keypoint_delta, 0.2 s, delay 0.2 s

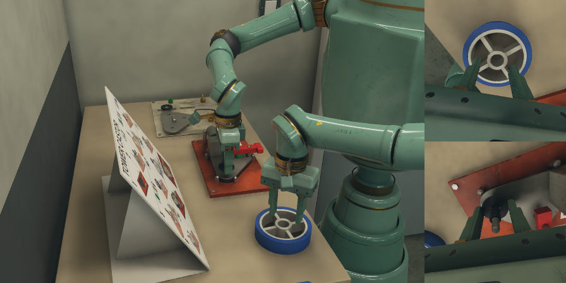R 37 577 940, 0 100 1, -11 -1 99, 43. L 161 569 723, 1 100 0, -88 1 48, 49. Base. Camera 625, 0 47 88, 100 0 0

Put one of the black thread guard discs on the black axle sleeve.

R501516500498500510500500490 L500500500 B500500500
